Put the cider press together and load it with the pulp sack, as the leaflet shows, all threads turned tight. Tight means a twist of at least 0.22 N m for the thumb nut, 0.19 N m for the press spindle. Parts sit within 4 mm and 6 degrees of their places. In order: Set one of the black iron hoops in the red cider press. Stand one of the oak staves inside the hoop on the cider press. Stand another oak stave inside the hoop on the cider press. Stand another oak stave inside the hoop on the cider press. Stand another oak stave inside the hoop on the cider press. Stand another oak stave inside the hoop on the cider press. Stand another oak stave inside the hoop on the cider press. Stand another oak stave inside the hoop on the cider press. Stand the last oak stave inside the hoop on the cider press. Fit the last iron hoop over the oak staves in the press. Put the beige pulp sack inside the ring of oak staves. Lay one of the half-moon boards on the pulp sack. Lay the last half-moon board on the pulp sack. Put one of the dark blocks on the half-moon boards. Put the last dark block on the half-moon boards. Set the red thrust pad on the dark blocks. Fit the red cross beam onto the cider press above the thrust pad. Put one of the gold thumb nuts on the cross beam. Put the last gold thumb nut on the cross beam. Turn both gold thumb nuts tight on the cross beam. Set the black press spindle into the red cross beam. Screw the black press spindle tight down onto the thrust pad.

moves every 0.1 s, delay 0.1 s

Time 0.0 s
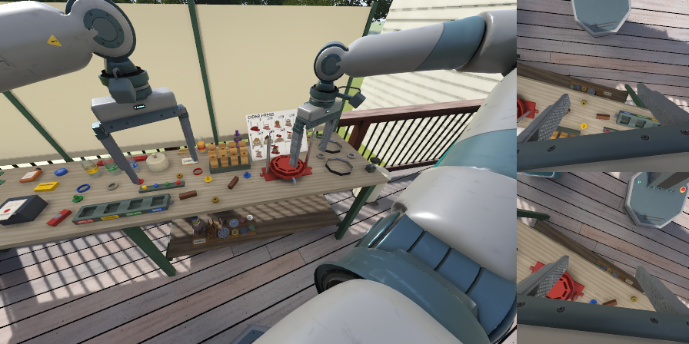C542 R537584367500600500419500441128e614505332 L439569334500600500419500441128e379518277 E464541

R500499498 L500499498
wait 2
R501499499
R502499499500501501500
R503500499
R504501499500501502500
R505501499500501502500e507508498
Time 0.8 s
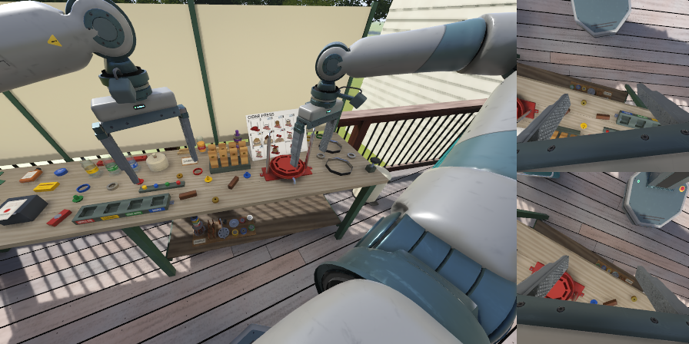C542 R538585367499600500419499442128e615506331 L439569334500600500419500441128e379518277 E464541

R506502500500501503500e508509497
R507502500500502503500
R507503500499502503500
R506504500499502504500
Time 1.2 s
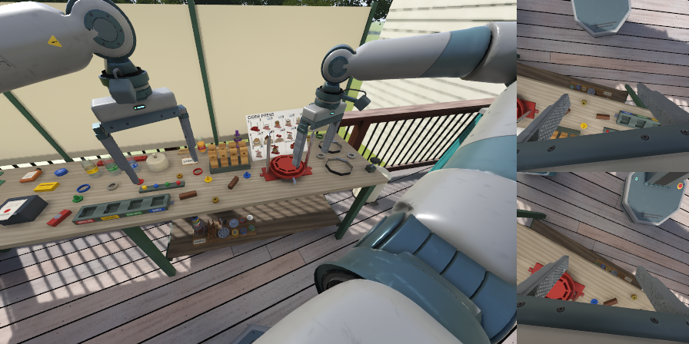C542 R540586367496600499418496443128e618510330 L439569334500600500419500441128e379518277 E464541

R506505500499501504500
R506506500499501505500
R505507499499501505500
R503507499499501505500
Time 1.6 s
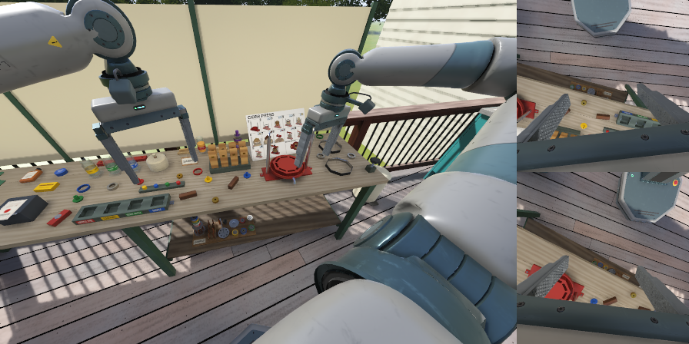C542 R542588368491600498417491445128e622516328 L439569334500600500419500441128e379518277 E464541

R502509499499500505500e510524499
R500509499498500506500e509528501
R498511499498499506500e509532503
R496511499498499506500e507533505
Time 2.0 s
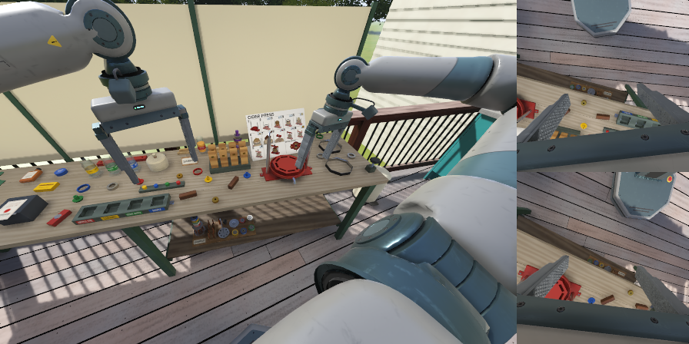C542 R543591368484599496418485445128e626523327 L439569334500600500419500441128e379518277 E464541

R493512498498498506500e505535507
R490512498498497506500e504536508
R487512498498496506500e500535511
R484512499499495506500e499536512
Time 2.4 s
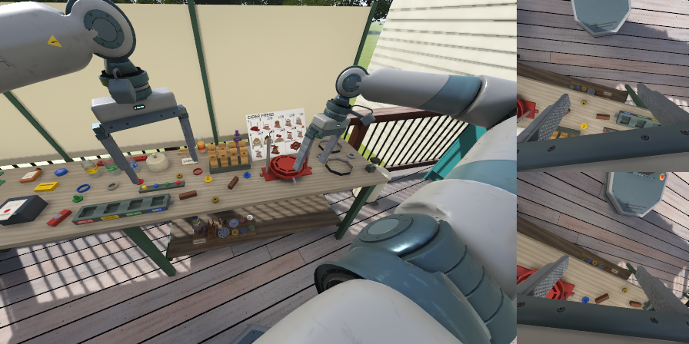C542 R540595368477597494420478444128e628533328 L439569334500600500419500441128e379518277 E464541

R482511499499495506500e494534515
R479511498499494506500e493534516
R476510498499493506500e489531519
R473508498499492506500e486529521
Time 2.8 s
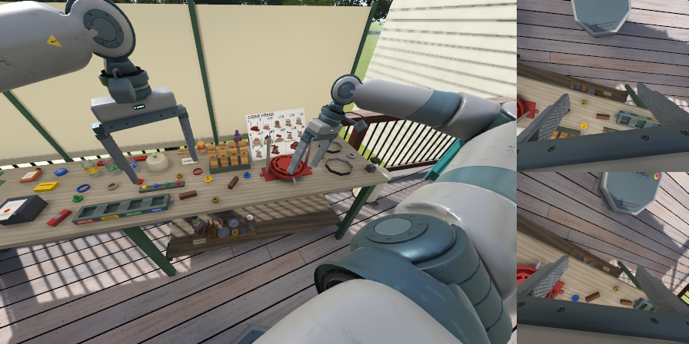C542 R534599368471595490426471440128e628543332 L439569334500600500419500441128e379518277 E464541

R471507498500491505500e484527522
R470505498500490504500e482525524
R469504498501490503500e479521524 Le502500502
R468502498501490503500e478517526
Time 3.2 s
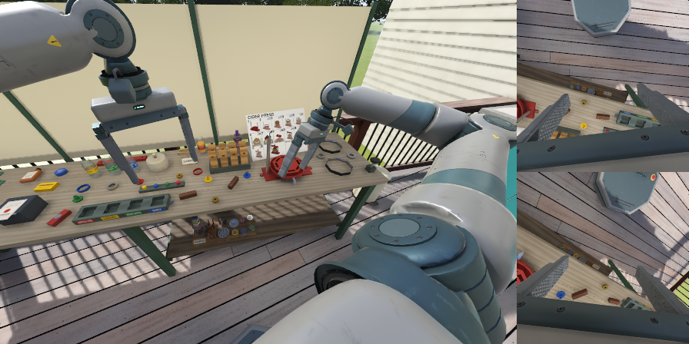C542 R525602368467594487434467433128e623552338 L439569334500600500419500441128e379518277 E464541

R467500497502489502500e475512527
R465498496502488502500e472508528
R467497496503489501500e470505527
R470496495503490500500e473501524
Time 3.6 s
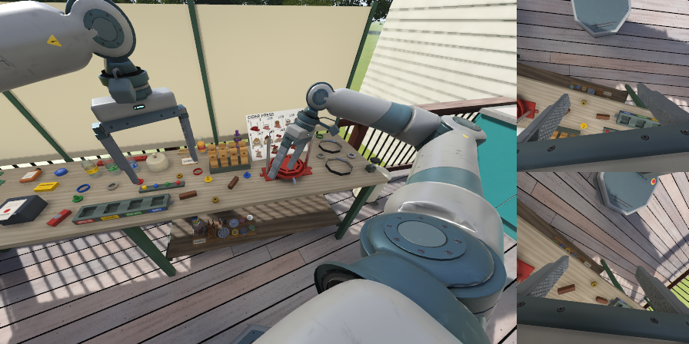C542 R515602368467593484443467425128e616556346 L439569334500600500419500441128e379518277 E464541

R473495494503490499500e473497523
R476495494503491497500e473492522 Le501501501
R478495494503491496500e473489521 Le501501501
R480494494503492496500e474486519 Le501501501
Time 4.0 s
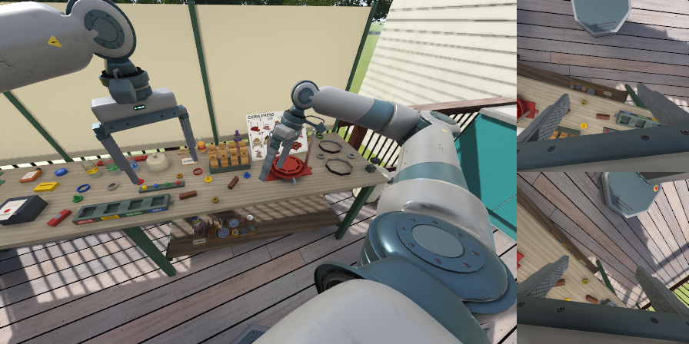C542 R507601366470594483451470418128e608556353 L439569334500600500419500441128e379518277 E464541

R483493495503493496500e475484516
R485493495503494495500e476482515
R488492496504494494500e476480514
R490492496504494494500e479480512
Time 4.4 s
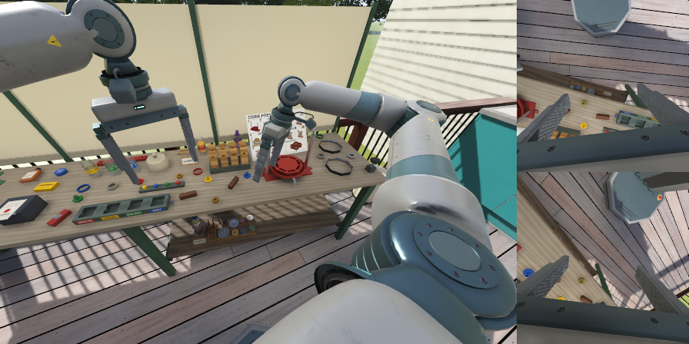C542 R501600365476596484457475413128e600551359 L439569334500600500419500441128e379518277 E464541

R492491497504495494500e480478510
R494491498504496494500e482477508
R495491499505496494500e482476507
R497491500505497494500e484475505
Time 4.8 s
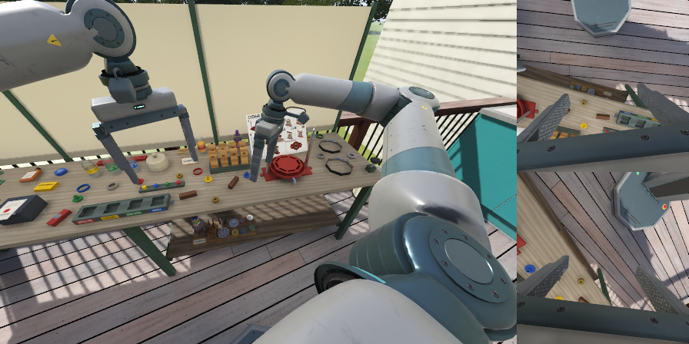C542 R499597365484598487460482410128e594544362 L440569334500600500419500441128e379518277 E464541

R498491501505497494500e486476504
R499491501505498494500e487477503
R500491501504498495500e487479502
R501491501504499495500e489480501
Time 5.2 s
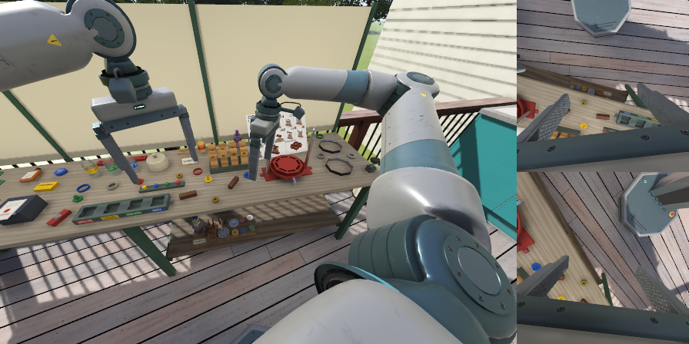C542 R498595366491599492462489408128e589536364 L440569334500600500419500441128e379518277 E464541

R502491502504499495500e490483501
R502492502504499495500e490484501
R502493502504499496500e492485500
R502493501503500497500e494486499
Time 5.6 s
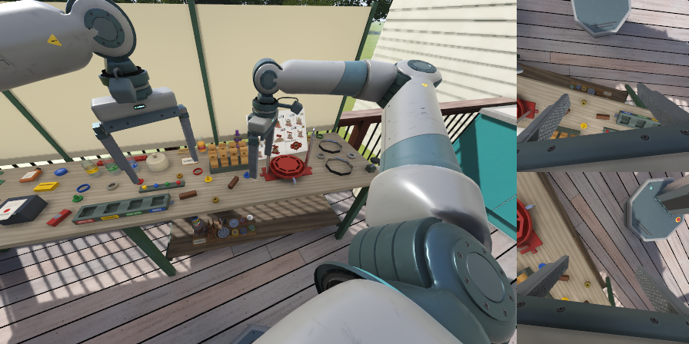C542 R499592367496600496463495407128e586530364 L440569334500600500419500441128e379518277 E464541

R502494501503500497500e495488499
R502495500e494492500
R502495500e495494500
R501496499501500499500e496495500
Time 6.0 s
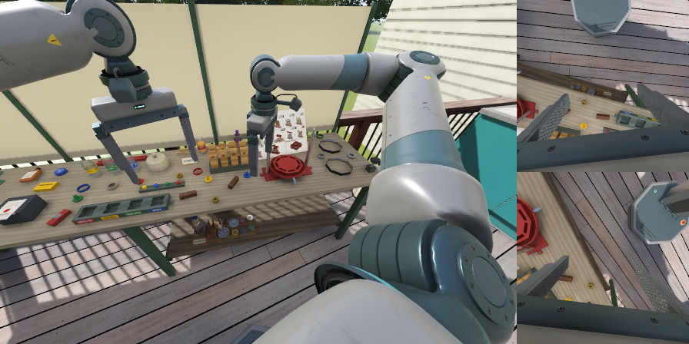C542 R499591367499600499463499407128e585525363 L440569334500600500419500441128e379518277 E464541

hold
hold
hold
hold
hold
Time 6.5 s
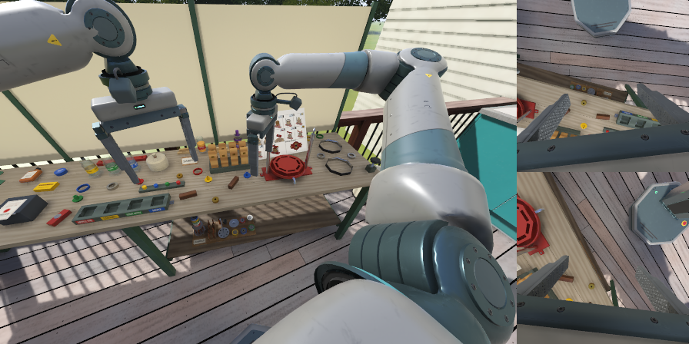C542 R500590368500600500463500407128e585524363 L440569334500600500419500441128e379518277 E464541

hold
R500498497
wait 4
L498490498500499500500
L493482496500496500484e499487493
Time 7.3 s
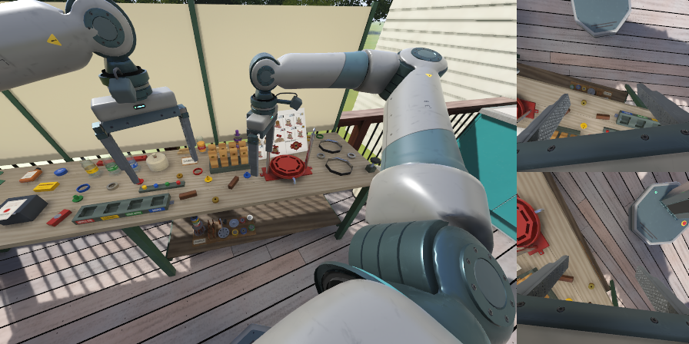C542 R500590367500600500463500407128e585524363 L440569334500600500419500441128e379518277 E464541

L475481489500485500500e487484480
L454488481501472500468e472487467
L435497474501460500500
L425502470501454500483
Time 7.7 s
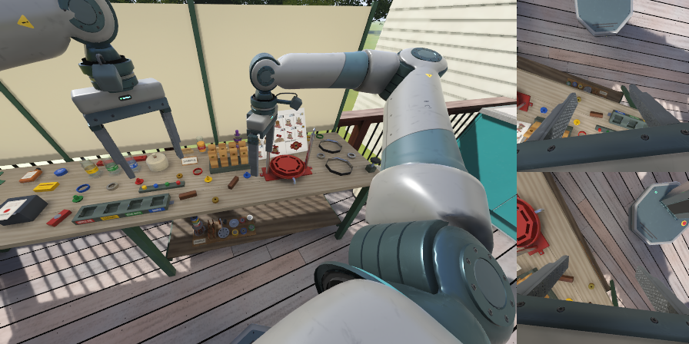C542 R500590367499600500463500407128e584524363 L433564332500600500427500431096e375513271 E464541

L421506468500452500500
L421507468500451500484
L421507469499451500500e464506445
L422508469500451500485e468506445
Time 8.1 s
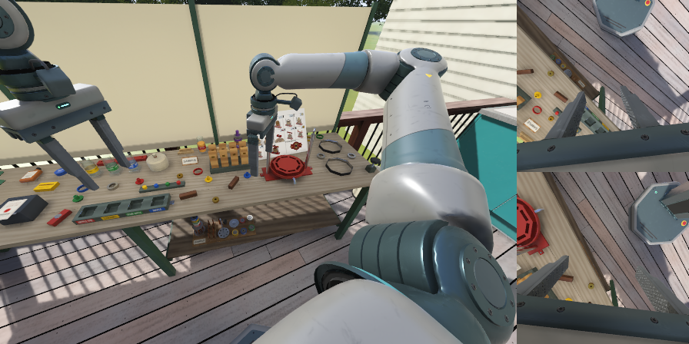C542 R500590367500600500463500407128e585524363 L409566323500600501471501404063e361514254 E464541

L422513469500452500500e471509447
L425522470500454500490e473515450
L432537473500458500500
L443552477500465500496
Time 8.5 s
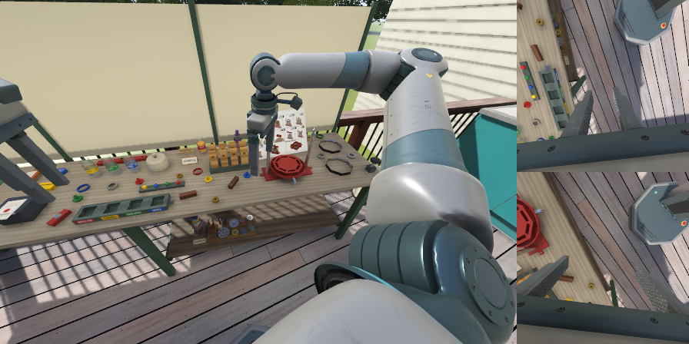C542 R500590368500600500463500407128e585524363 L384570314500600500525500403038e351517236 E464541

L458566483500474500500
L472574489500483500500
L485573493500490501500e490535495
L494567496e493531499
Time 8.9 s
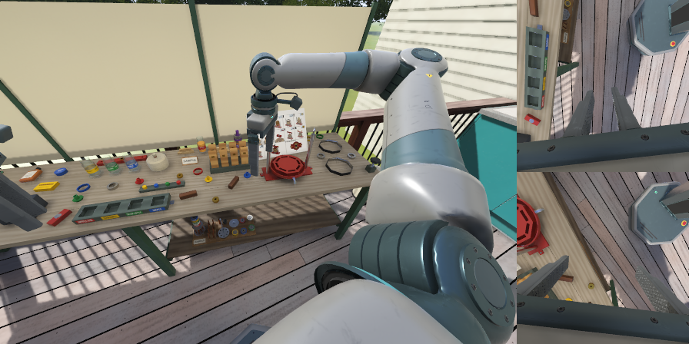C542 R500590368500600500463500407128e585524363 L368589308501600500556500417034e344527227 E464541

L499551498e496523502
L501536499
L501519499
hold
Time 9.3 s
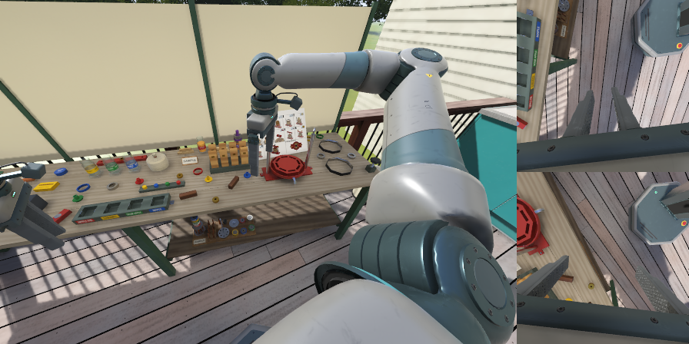C542 R500590367500600500463500407128e585524363 L367608308500600500559500419034e342536226 E464541

L500502499
hold
hold
hold
hold
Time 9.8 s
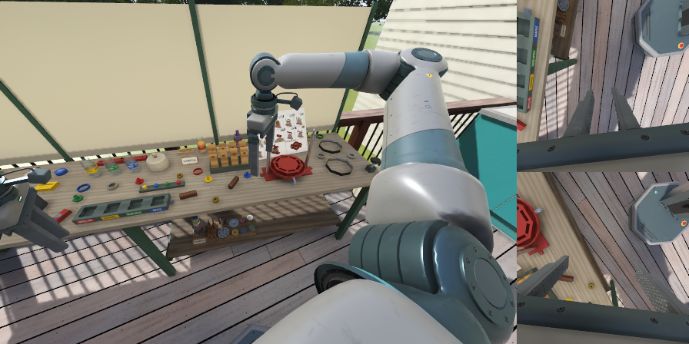C542 R500590368500600500463500407128e585524363 L367610308500600500559500419034e342537226 E464541

L501498498
hold
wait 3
B501499499
B505494497
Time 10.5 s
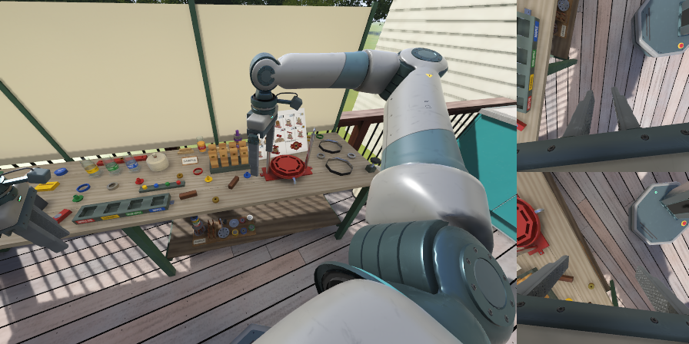C542 R500590368500600500463500407128e585524363 L367610308500600500559500419034e342537226 E464541

B510487493
B515480488
B520473484
B525467481
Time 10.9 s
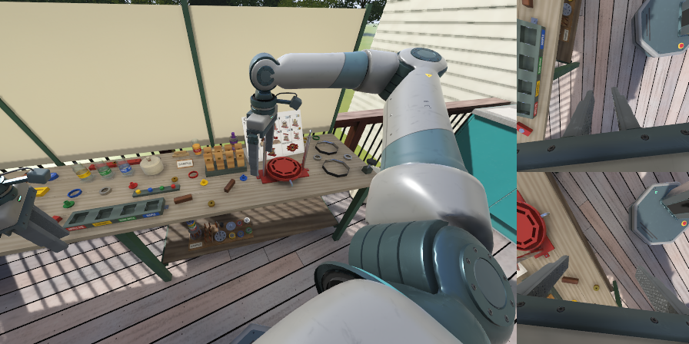C542 R500590368500600500463500407128e584524363 L367610308500600501559500419034e342537225 E464541

B529461478
B532456474
B535452472
B538448470
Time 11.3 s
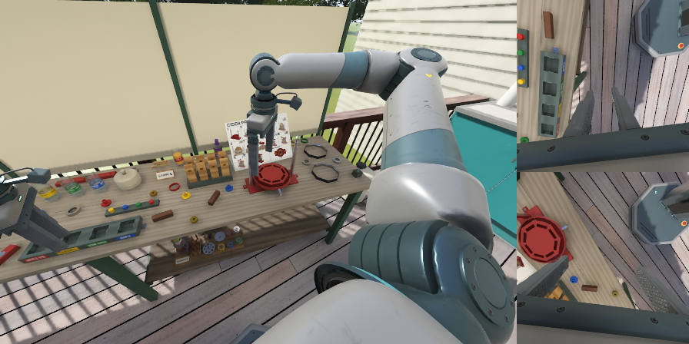C542 R500590368500600500463500407128e585524364 L367610308500600501559500419034e342537226 E464541

B541445468
B542443466
B543441466
B543440466
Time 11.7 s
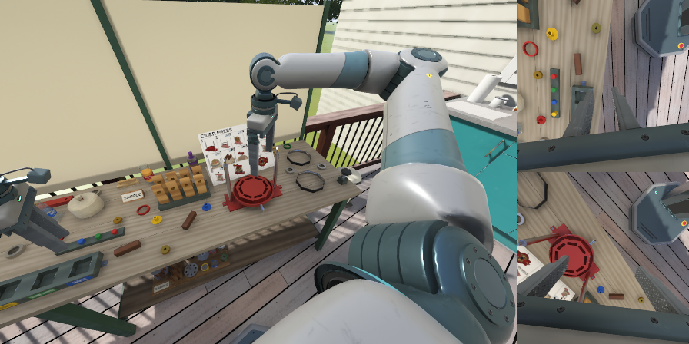C542 R500590368500600500463500407128e583524360 L367610308500600500559500419034e341537220 E464541

B543440466
B542442466
B541444467
B539447469
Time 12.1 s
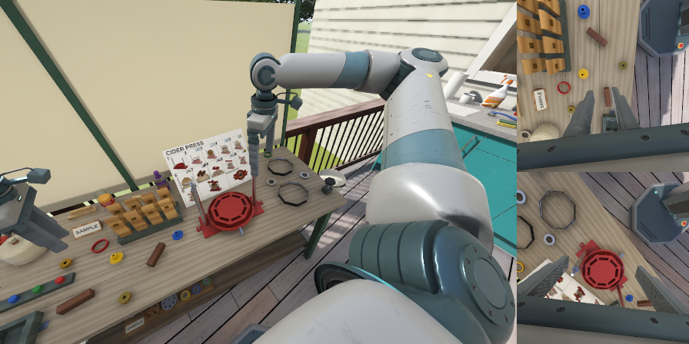C542 R500590367500600500463500407128e585524363 L367610307500600500559500419034e342537225 E464541

B536451471
B533455473
B530460476
B526466480
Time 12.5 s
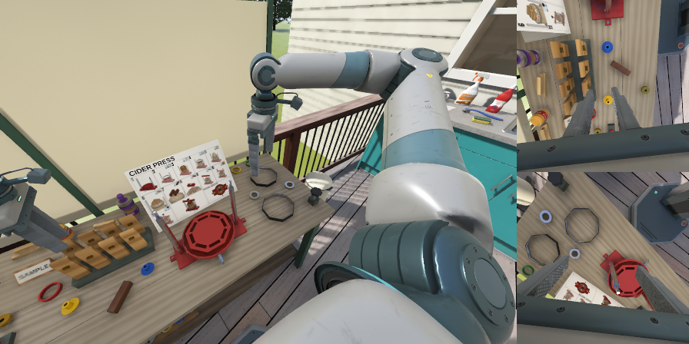C542 R500590367500600500463499407128e583524360 L367610307500600500559500419034e341537221 E464541

B521472484
B516478487
B511485491
B506492495
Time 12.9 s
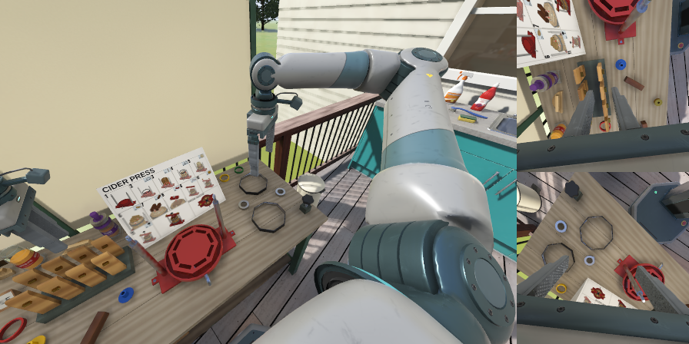C542 R500590367500600500463499407128e584524361 L367610307500600500559500419034e341537223 E464541

hold
hold
hold
hold
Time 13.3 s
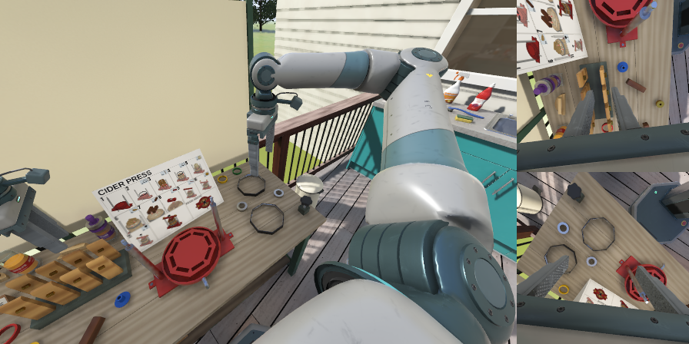C542 R500590367500600500463500407128e585524363 L367610307500600500559500419034e342537225 E464541

hold
L501500500
R501504499e498505501 L501504499e500506502
R500512498e498513501 L500512498e500514502
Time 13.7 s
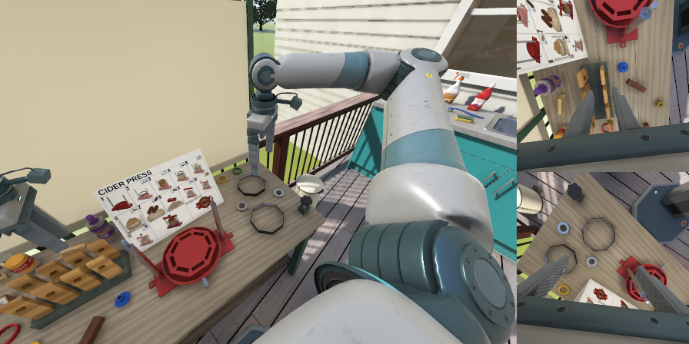C542 R500590368500600500463500407128e585524363 L367610307500600500559500419034e342537226 E464541

R500521498e498522501 L500522498e500523502
R500528498e497528501 L500528498e500529502
R500529499e498530501 L500530499e500531502
R500526499e498528501 L500526499e501529502
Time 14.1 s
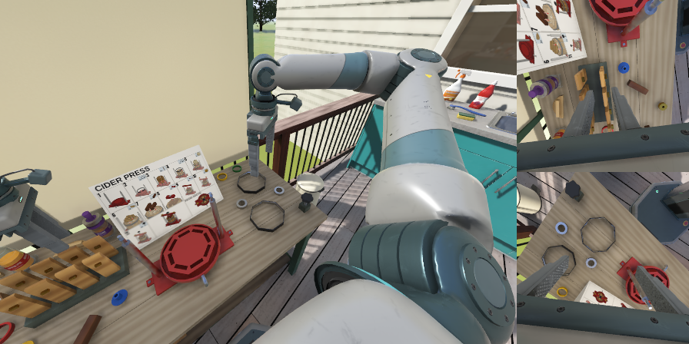C542 R500590368500600500463500407128e585524363 L367610308500600500559500419034e342537226 E464541

R500517499e498520501 L500517499e501520502
hold
hold
hold
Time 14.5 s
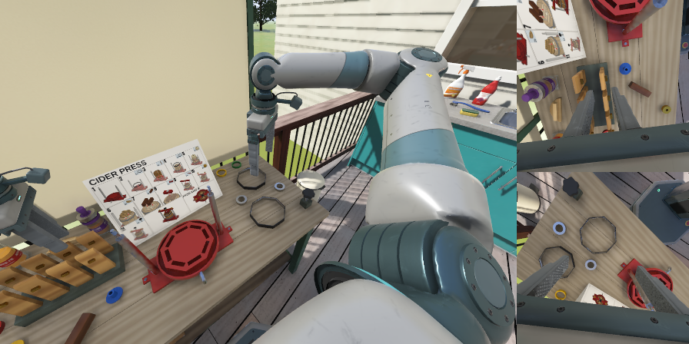C542 R500590368500600500463500407128e585524363 L367610307500600500559500419034e342537226 E464541

hold
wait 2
E503500
E521503
E552507
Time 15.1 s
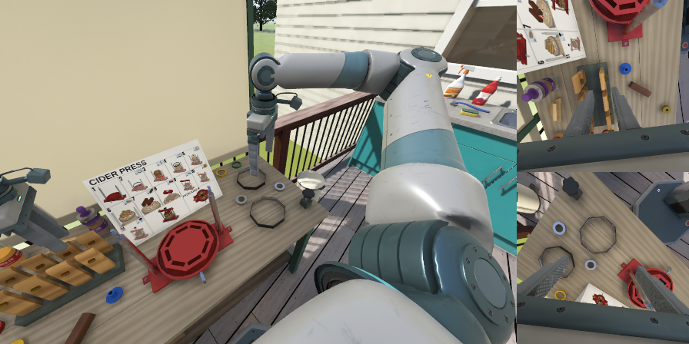C542 R500590368500600500463500407128e585524363 L367610308500600500559500419034e342537226 E464541

E585511
E607514
E610514
E593512
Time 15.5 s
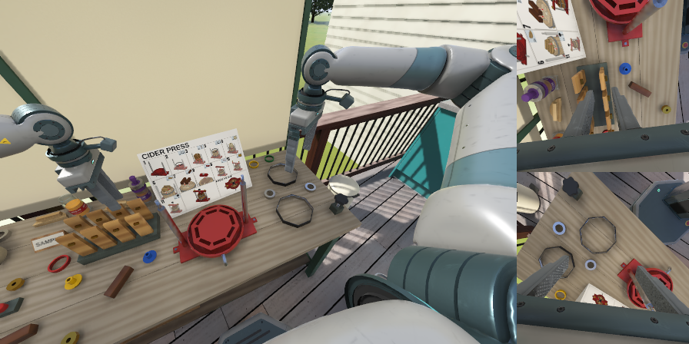C544 R537589361500600500438500421128e618523334 L393609341500600500534500406034e346536269 E480544

E560508
hold
hold
hold
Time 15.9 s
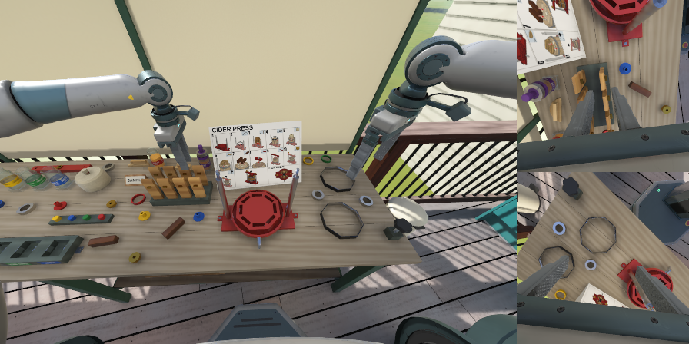C547 R576588342500600500417500444128e644523291 L432608368500600500503500400034e365535314 E498546

hold
hold
hold
R497498491500497500476
R494497482500493500460
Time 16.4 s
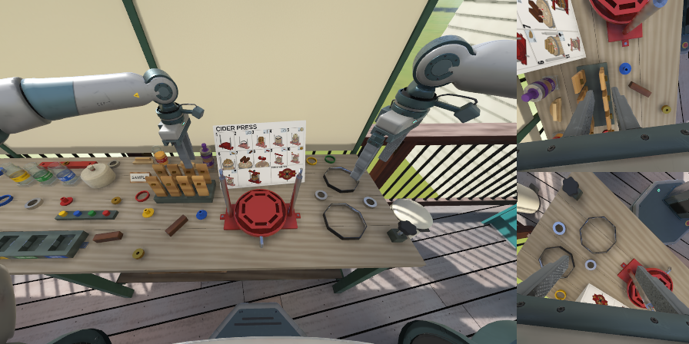C547 R577588341500600500416500445128e644523289 L434608369500600500502500400034e366535316 E499546

R489498466500487500460
R485504455500482499460
R486524458500484499460
R490547470500488500480e503517502
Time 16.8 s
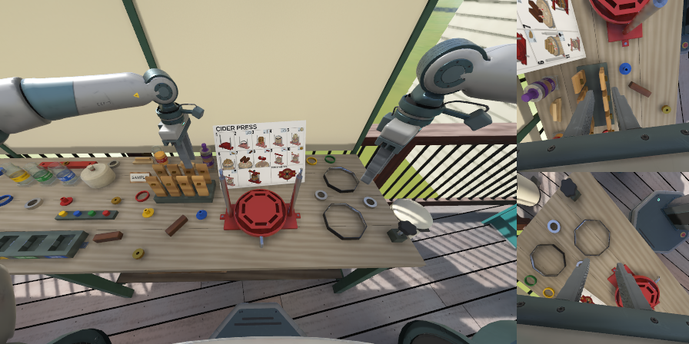C547 R574588333500600500423500436050e646523287 L434608369500600500502500400034e366535316 E499546

R495566485
R498574494
R500576497
R500576498500500500500e497531515
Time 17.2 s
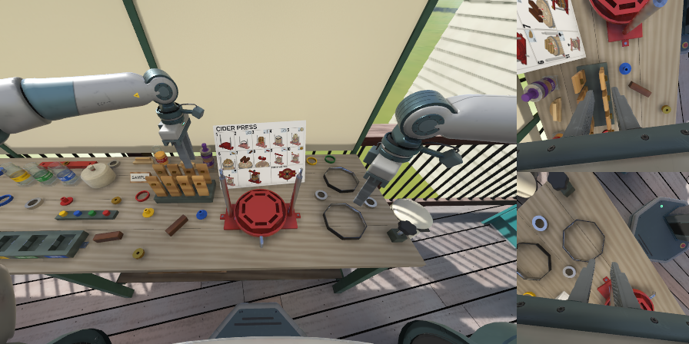C547 R572609326500600500430500429030e647530288 L434608369500600500502500400034e367535316 E499546

R500576497 L500499498
R499575498
R499568498
R499559499
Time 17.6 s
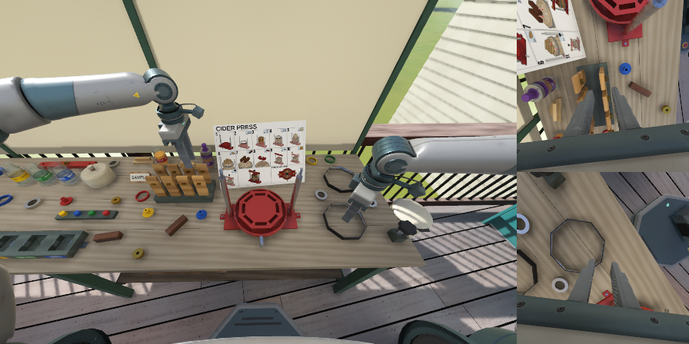C547 R572634326500600499430500429030e646540293 L434608369500600500502500400034e367535316 E499546

R500544499
R500530499e497512507
hold
R500506499
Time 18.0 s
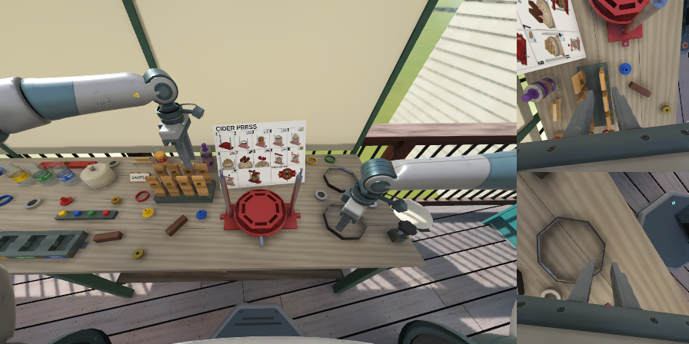C547 R572648326500600500430500429030e645549296 L434608369500600500502500400034e366535316 E499546

hold
R499500499
hold
hold
R500509499
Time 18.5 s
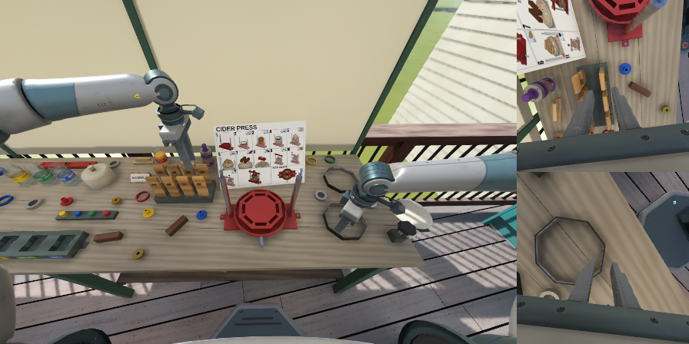C547 R572650326500600500430500429030e644549296 L434609369500600500502500400034e366536316 E499546

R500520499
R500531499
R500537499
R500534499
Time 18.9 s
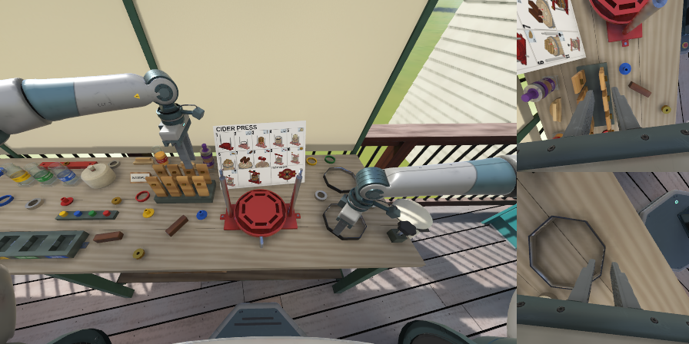C547 R572656326500600500430500429030e644552298 L434609369500600500502500400034e367536316 E499546

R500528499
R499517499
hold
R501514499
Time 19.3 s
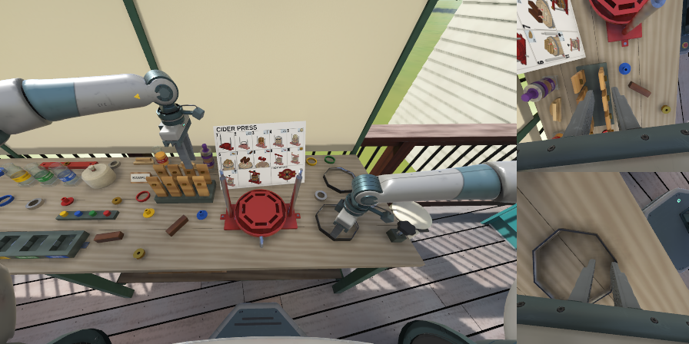C547 R572662327500600500430500428029e643556300 L434609369500600501502501400034e367536317 E499546

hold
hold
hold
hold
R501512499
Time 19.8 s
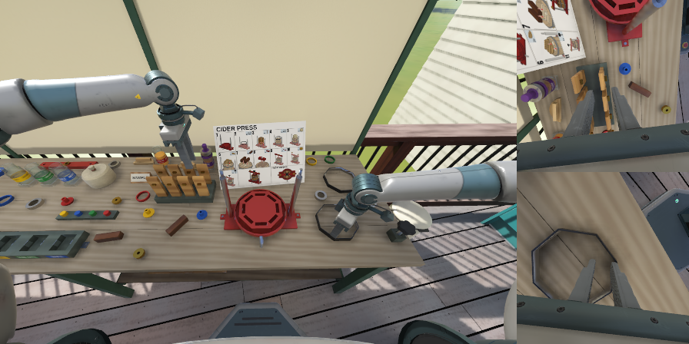C547 R572663327499600499430498428029e643556300 L434609369500600500502500400034e367536317 E499546

hold
R501511499
R501502499
R499491499e500493502
R491475498
R481461497
R476461496
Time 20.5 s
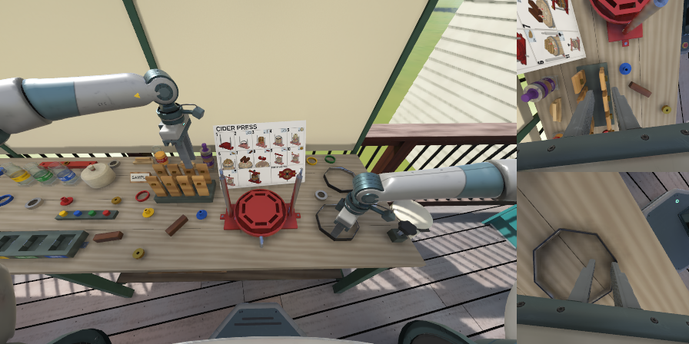C547 R571660326499600499430499429030e642554299 L434608369500600500502500400034e366535316 E499546

R478472495
R486485496
hold
R498498499
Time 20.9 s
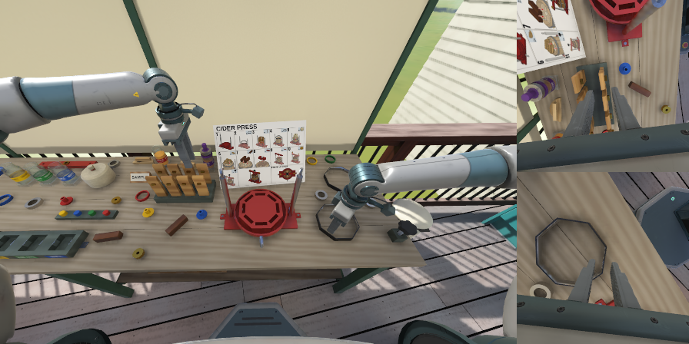C547 R565650325500600500430500429030e640550303 L434608369500600500502500400034e367535316 E499546

hold
hold
hold
hold
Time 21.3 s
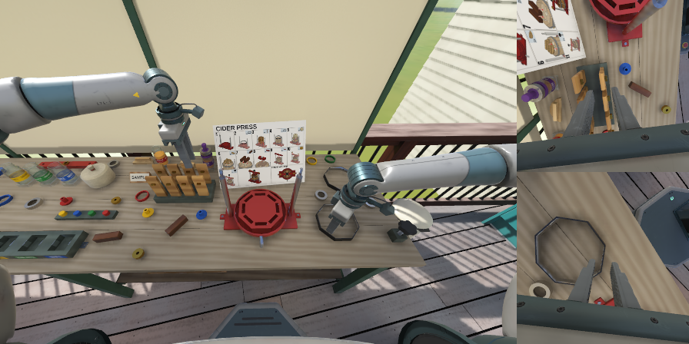C547 R564649325500600500430500429030e639550303 L434608369500600500502500400034e367535316 E499546

hold
hold
R500500499
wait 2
R500510499
R500520499
R500531499e493516508
R500536499e494517508
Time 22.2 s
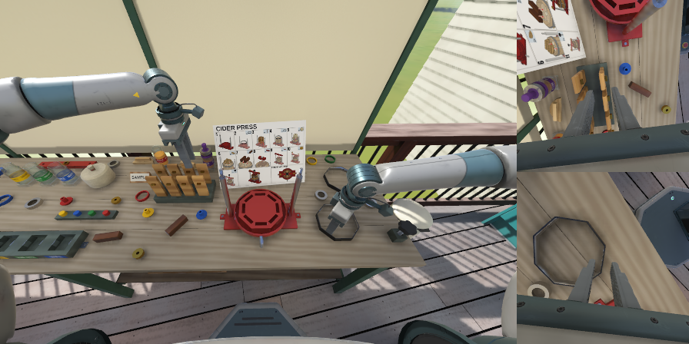C547 R564652325500600500430500429030e639551304 L434608369500600500502500400034e367535316 E499546

R500534499
R499528499
R500517499
hold
